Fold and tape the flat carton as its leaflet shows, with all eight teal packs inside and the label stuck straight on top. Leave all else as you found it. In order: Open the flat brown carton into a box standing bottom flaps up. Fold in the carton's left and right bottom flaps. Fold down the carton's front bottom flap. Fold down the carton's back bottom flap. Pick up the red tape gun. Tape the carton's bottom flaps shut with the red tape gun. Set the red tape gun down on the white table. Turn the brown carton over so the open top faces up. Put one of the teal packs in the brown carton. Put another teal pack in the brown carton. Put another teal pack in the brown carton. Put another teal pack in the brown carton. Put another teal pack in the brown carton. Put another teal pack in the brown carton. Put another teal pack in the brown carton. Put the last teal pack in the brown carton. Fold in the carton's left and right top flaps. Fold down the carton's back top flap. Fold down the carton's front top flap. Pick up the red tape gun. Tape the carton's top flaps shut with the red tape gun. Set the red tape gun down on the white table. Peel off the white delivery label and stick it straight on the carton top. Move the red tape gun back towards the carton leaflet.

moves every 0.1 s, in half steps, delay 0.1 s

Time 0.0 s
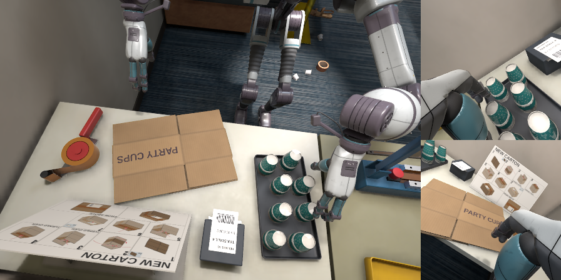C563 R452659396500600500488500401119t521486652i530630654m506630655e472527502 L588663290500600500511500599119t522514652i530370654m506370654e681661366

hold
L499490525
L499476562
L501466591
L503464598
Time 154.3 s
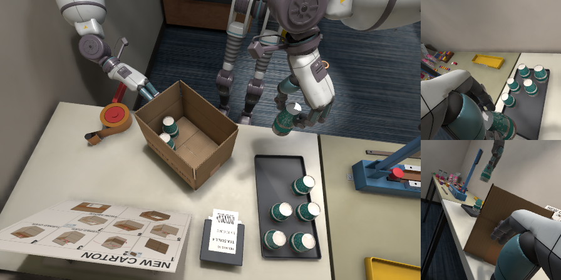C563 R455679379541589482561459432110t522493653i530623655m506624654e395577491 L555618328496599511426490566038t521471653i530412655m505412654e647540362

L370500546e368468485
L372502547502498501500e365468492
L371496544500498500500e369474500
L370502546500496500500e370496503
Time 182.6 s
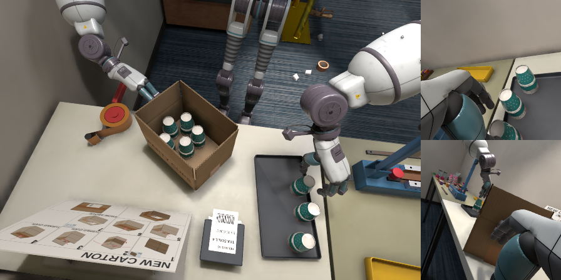C563 R455679379541589482561458432110t522493653i530623655m506624654e395576491 L586665298501600497441503581055t521479653i530404654m506404654e662556365

L501548498t500491500i500508500m500508500e491528496
L500532500t500490500i500510500m500510500e493516497
L499516502t500499500i500501500m500501500
L499508502t501496499i500501499m500499499
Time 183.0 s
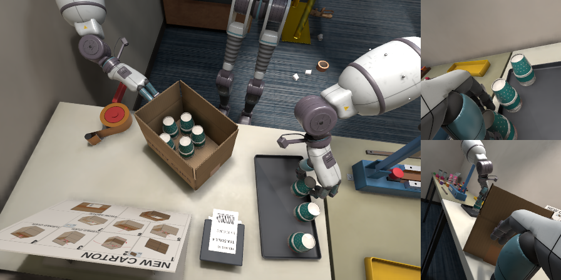C563 R455679379541589482561459432110t522493653i530623655m506624654e395576491 L587674297501600497441503581039t521472653i530412655m506412655e660563365

Lt501492498i500503499m500500499
L502502501
L502488501i500506500m500503500
L500442500
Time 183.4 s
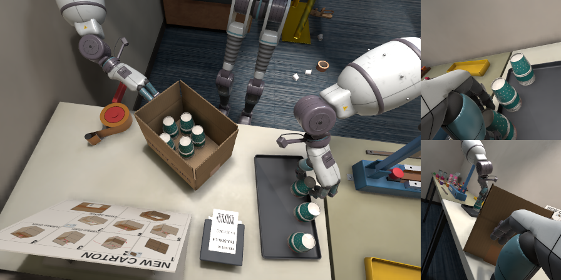C563 R455679379541589482561459432110t522493653i530623655m506624654e395577491 L587674298501600497441503581039t521470653i530411654m506411654e660564364

L498390499m500504499e527446513
L498360499t501492499i499506499e528430515
L499360502500498500500e528434517
L488364504e516440515
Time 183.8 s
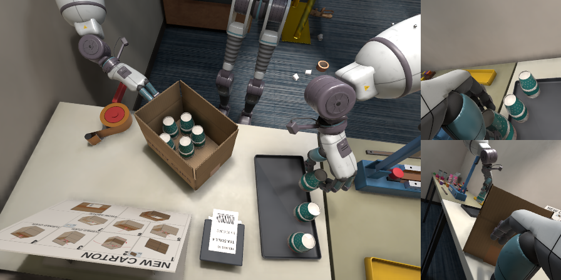C563 R455679379541589482561458433110t522493653i530623655m506624654e395576491 L586652298500600496441503580038t521470653i530412655m506412654e665555367

L474366505502496501500e499442508
L447376509503494499500e470442495
L420398518501494498500e443454480
L392424524501494498500t500492499i500507499m500503500e417462470
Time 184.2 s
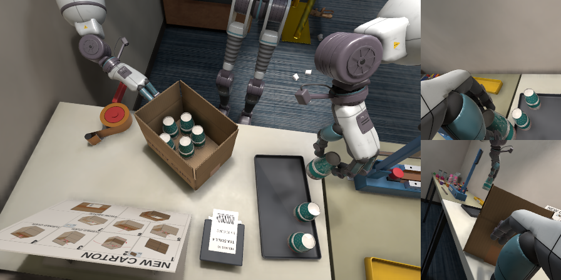C563 R456679379541589482561459432110t522493653i530623655m506624654e395576491 L579626299500600497438503578037t522470653i529412655m505412654e665543369

L375450528501494498500e395470465
L365476531501494498500e383482465
L364492530500496500500e378496467
L365506531502496501500e374502472
